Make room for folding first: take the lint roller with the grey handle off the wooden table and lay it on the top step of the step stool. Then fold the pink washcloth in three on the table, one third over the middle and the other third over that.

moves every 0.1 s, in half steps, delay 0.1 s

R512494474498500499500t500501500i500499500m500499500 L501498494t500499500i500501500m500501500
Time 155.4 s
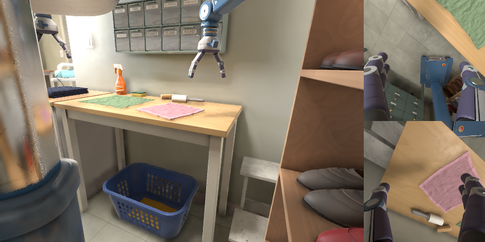C517 R525504450501600502402501479126t500425646i512574647m488574647e564423376 L346488469500600500598500521126t500575645i512426647m488426647e363389394

R517494477498496499500t500512500i500488500m500488500 Lt500488500i500512500m500512500
R517496484501492496500
R522498490506482492500t500511499i500489499m500489499 Lt500489500i500511500m500511500
R530502497511470487500t500507499i500490499m500490499 Lt500492499i500511499m500511499
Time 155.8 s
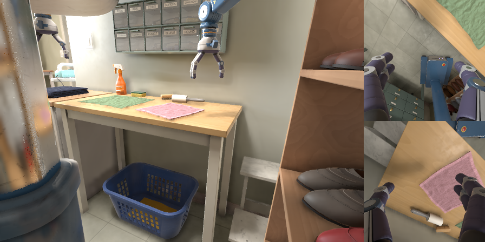C517 R526505452504600504404505472108t500437646i512562647m488562647e561415379 L346488470500600500598500521109t500564646i512438647m488438647e363390394

R530504505516458482500t500506500i500489500m500489500 Lt500494500i500511500m500511500
R528504512519450479500t500506500i500488500m500488500 L502496493t500494500i500511500m500511500
R521502519519444479500t500506500i500488500m500488500 Lt500494500i500512500m500512500
R516504523519442479500t500507500i500495500m500495500 Lt500493500i500512500m500512500
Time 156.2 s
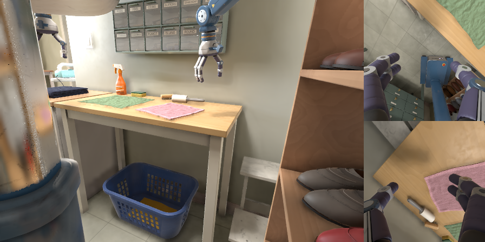C517 R529507459514597521421524443088t500444646i512549647m488549647e560413381 L346488469500600500598500521089t500556646i512450647m488450647e363390394

R513502526521442478500t500508500i500495500m500495500 Lt500492500i500512500m500512500
R511500528522444482500t500509500i500496500m500496500 Lt500492500i500512500m500512500
R513498526518448481500t500503500i500499500m500499500 Lt500491500i500512500m500512500
R517494518513452476500t500506500i500492500m500492500 Lt500491500i500512500m500512500
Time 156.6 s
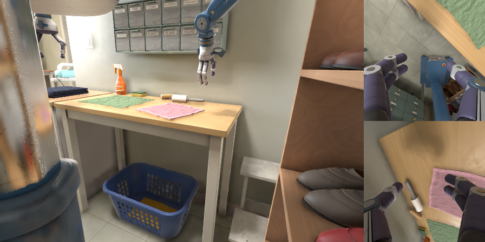C517 R529508469515590541455543422074t500453646i512544647m488544647e559413383 L346488469500600500598500521066t500547646i512464647m488464647e363390394

R517492512504456468500t500502500i500499500m500499500 Lt500491500i500512500m500512500
R516490506496458460500t500503500i500499500m500499500 Lt500489500i500505500m500505500
R509492502491460455500t500507500i500496500m500496500 Lt500488500i500505500m500505500
R499496502487460456500t500502500i500501500m500501500 Lt500488500i500503500m500503500
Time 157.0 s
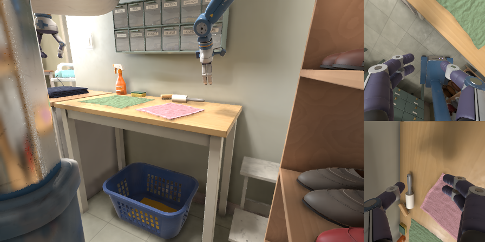C517 R530508473525585546494549413068t500456646i512541647m488541647e550403392 L346488469500600500598500521044t500535646i512474647m488474647e363390394

R486502512488456460500 Lt500499500i500502500m500502500
R479504524494450467500t500498500 Lt500492498i500508498m500508498
R477504532498446476500 Lt500495500i500501500m500501500
R479500540502442483500 Lt500490498i500505499m500505499
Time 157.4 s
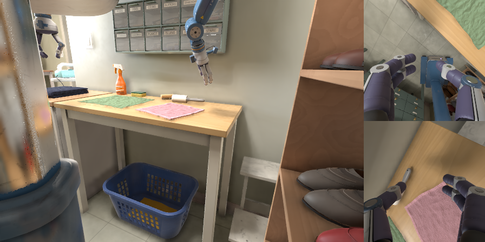C517 R524509480528581552537541417068t500457646i512542647m488542647e536396404 L346488470500600500598500521030t500527645i512479646m488479646e363390394

R480498544502440485500 Lt500498501i500497501m500497501
R479496542504438483500
R479494540503440479500 Lt500502501
R479494538502440477500
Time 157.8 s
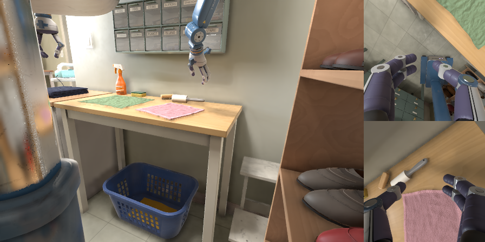C517 R518509490513577562574534442068t500457646i512542647m488542647e532397407 L346488469500600500598500521030t500524646i512477647m488477647e363390394

R478492534502442473500
R477490530503442470500
R476488527503442468500
R475488525504444468500
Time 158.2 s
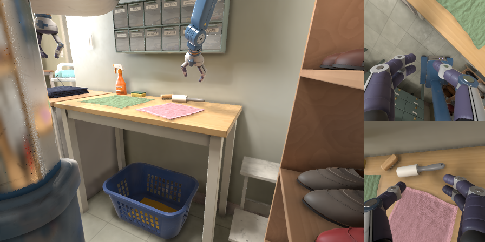C517 R512509498501575566597516480068t500457646i512542647m488542647e527397411 L346488469500600500598500521031t500525646i512477647m488477647e363390394

R476486520503446468500
R478484518503448468500
R481482513501452471500
R485484506499458471500
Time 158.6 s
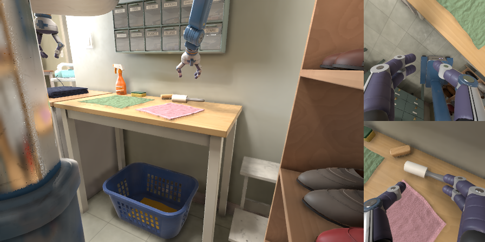C517 R506507504493575566598493518068t500457646i512542647m488542647e522397414 L346488469500600500598500521031t500525646i512477647m488477647e363390394

R490480500498462474500
R491476498497466478500
R494474493494470483500
R494474491488472484500
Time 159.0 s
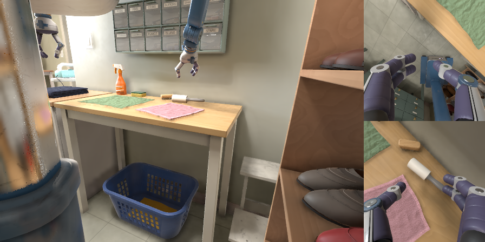C517 R503506506489579561587478543068t500457646i512542647m488542647e519396415 L346488469500600500598500521031t500525646i512477647m488477647e363390394

R494478491485474483500
R494478491486476479500
R490480492490474476500
R487480497492470475500
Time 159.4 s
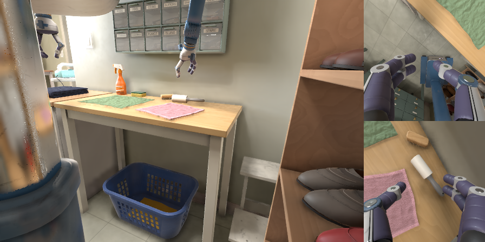C517 R501504508490585551574472562068t500457646i512542647m488542647e514395417 L346488469500600500598500521031t500525646i512477647m488477647e363390394

R484480500493466473500
R484478504494462468500
R487480507494462467500
R491480506494466468500
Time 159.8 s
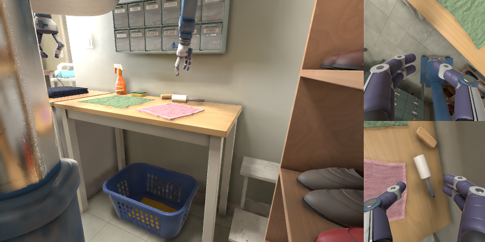C517 R497501511495589545547463580068t500457646i512542647m488542647e506394419 L346488469500600500598500521031t500525646i512477647m488477647e363390394

R497482503495474472500
R502484500497484480500
R503490495499492488500
R505494495
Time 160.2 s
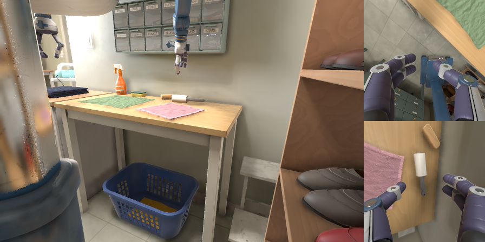C517 R496499512502591542529459586068t500457646i512542647m488542647e501393420 L346488469500600500598500521031t500525646i512477647m488477647e363390394

hold
hold
hold
hold
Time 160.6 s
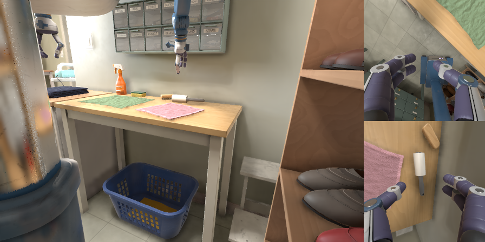C517 R496499513502591542529459586068t500457646i512542647m488542647e501393420 L346488469500600500598500521031t500525646i512477647m488477647e363390394

R506496490
R505496488 L502496491
hold
R506496490
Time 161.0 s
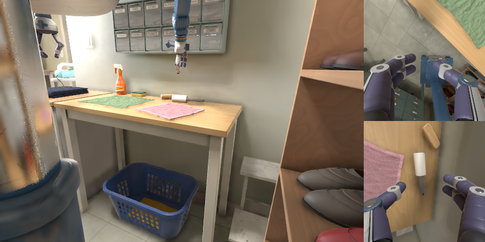C517 R496498512502591542529459586068t500457646i512542647m488542647e501393420 L346487469500600500598500521031t500525646i512477647m488477647e363389394

hold
hold
hold
R504506493e479546522 L501506494e495562528
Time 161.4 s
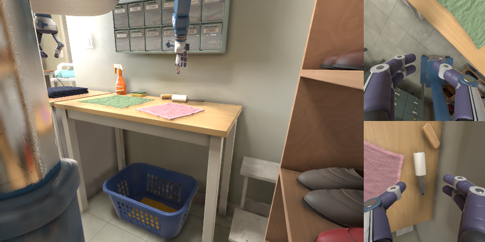C517 R496498512502591542529459586068t500457646i512542647m488542647e501393420 L346487469500600500598500521031t500525646i512477647m488477647e363389394

R504518493e479560522 L501520494e495574528
R504532493e479574522 L501534496e495588528
R504544493e479582524 L501544496e495596528
R504550493e477586524 L501550496e495600528
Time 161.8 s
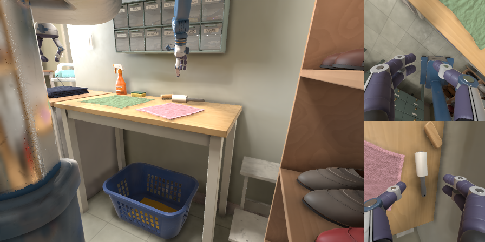C517 R496505512502591542529459586068t500457646i512542647m488542647e501400420 L346494469500600500598500521031t500525646i512477647m488477647e362396394

R504546493e479584524 L501546496e495598528
R504540491e479580522 L501540496e494596526
R504536491e481578521 L501538494e494592526
R506536490e481578521 L502538493e494592526
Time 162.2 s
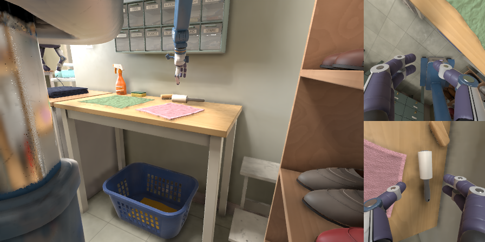C517 R496515512502591542529459586068t500457646i512542647m488542647e501409420 L346504469500600500598500521031t500525646i512477647m488477647e362406394

R506540492e481580521 L502540493e494592526
R504538493e481578521 L501536496e496590526
R504538493e481576521 L501538496e494590524
R504534493e480574519 L501536494e494588524
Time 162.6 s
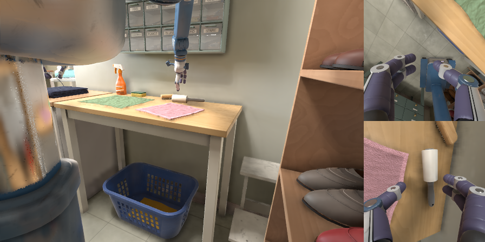C517 R496524512502591542529459586068t500457646i512542647m488542647e501418420 L346513469500600500598500521031t500525646i512477647m488477647e362414395

R504534491e480574519 L501536494e496588524
R504534491e480574519 L501534494e496590524
R504528493e482572517 L501528496e495586522
R502516493e482560517 L501516496e495574522
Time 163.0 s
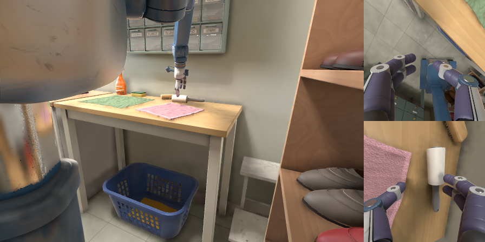C517 R496532512502591542529459586068t500457646i512542647m488542647e501426420 L346521469500600500598500521031t500525646i512477647m488477647e362423394

hold
hold
hold
R504498493
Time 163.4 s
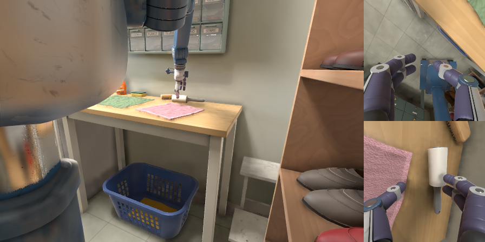C517 R496532512502590542529459586068t500457646i512542647m488542647e501427420 L346521469500600500598500521031t500525646i512477647m488477647e362424394

hold
R505498497
R505498503
R506498515
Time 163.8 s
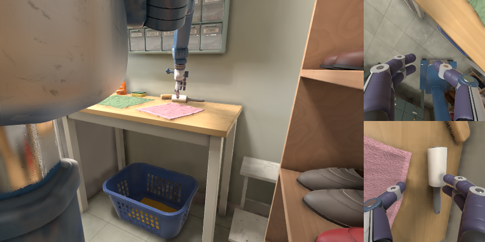C517 R496532513502591542529459586068t500457646i512542647m488542647e501428420 L346521469500600500598500521031t500525646i512477647m488477647e362424394

R506500532500498498500
R506504540
R506514542
R506522533
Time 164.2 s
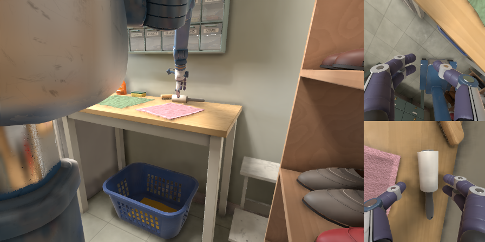C517 R497534522502591542528459587068t500457646i512542647m488542647e497436425 L346521469500600500598500521031t500525646i512477647m488477647e362424394

R505530519
R504534507
R504532499500500498500
R503524495t500505500i500495500m500495500
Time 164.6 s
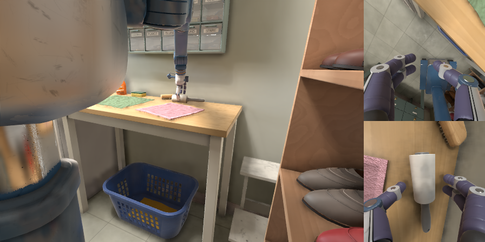C517 R497541527502591541527460587068t500457646i512542647m488542647e495446428 L346521469500600500598500521031t500525646i512477647m488477647e362424394

R502516493
R504508491500502500500t500505500i500495500m500495500
Rt500505500i500495500m500495500
Rt500505500i500495500m500495500
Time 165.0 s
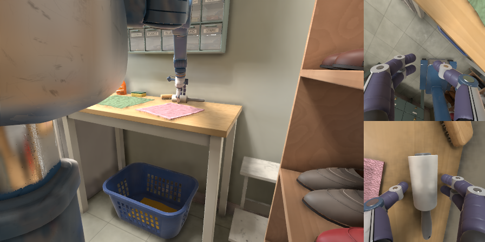C517 R497543528502591541528460587058t500462646i512537647m488537647e495449428 L346521469500600500598500521031t500525646i512477647m488477647e362424394

Rt500505500i500495500m500495500
Rt500505500i500495500m500495500
Rt500505500i500495500m500495500
Rt500505500i500495500m500495500
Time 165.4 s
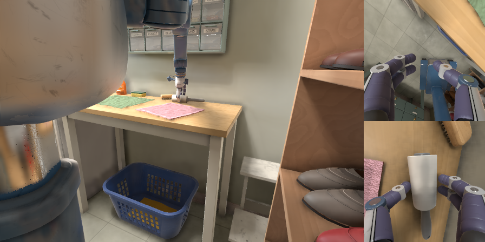C517 R497543528502591542528459587047t500468646i512531647m488532647e495449428 L346521469500600500598500521031t500525646i512477647m488477647e362424394

Rt500506500i500495500m500495500
Rt500505499i500497500m500497500
Rt500517495i500488497m500488497
Rt500528489i500479493m500479493
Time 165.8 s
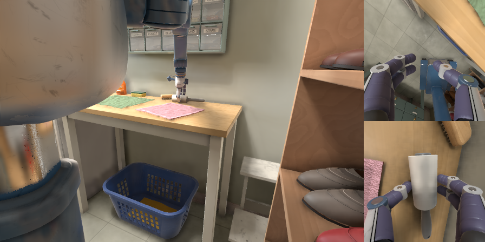C517 R497543528502591542528459587043t500470646i512530647m488530647e495449428 L346521469500600500598500521031t500525646i512477647m488477647e362424394

Rt500531487i500475492m500475492
Rt500531487i500475492m500474492
R504494483i500475492
R508482482
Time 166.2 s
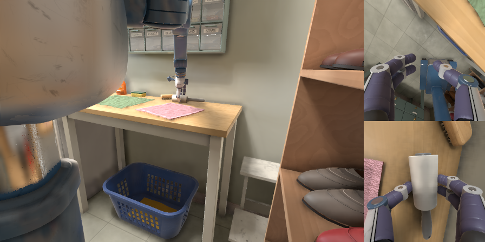C517 R497543528502591542528459587041t500472645i512529646m488529646e495448428 L346521469500600500598500521031t500525646i512477647m488477647e362424394

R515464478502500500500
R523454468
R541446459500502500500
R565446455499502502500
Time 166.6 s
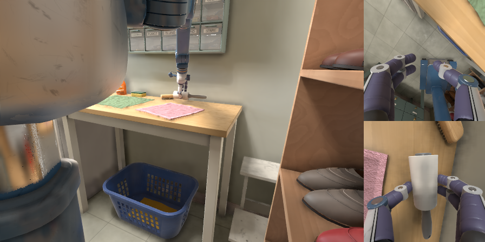C517 R501534523502591542528459587041t500472645i512529646m488529646e500438425 L346521469500600500598500521031t500525646i512477647m488477647e362424394

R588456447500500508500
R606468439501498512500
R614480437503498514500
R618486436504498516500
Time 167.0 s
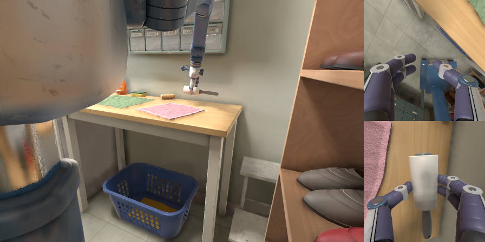C517 R521528513493590544530460587033t500476644i512526646m488526646e522430414 L346521469500600500598500521031t500525646i512477647m488477647e362424394

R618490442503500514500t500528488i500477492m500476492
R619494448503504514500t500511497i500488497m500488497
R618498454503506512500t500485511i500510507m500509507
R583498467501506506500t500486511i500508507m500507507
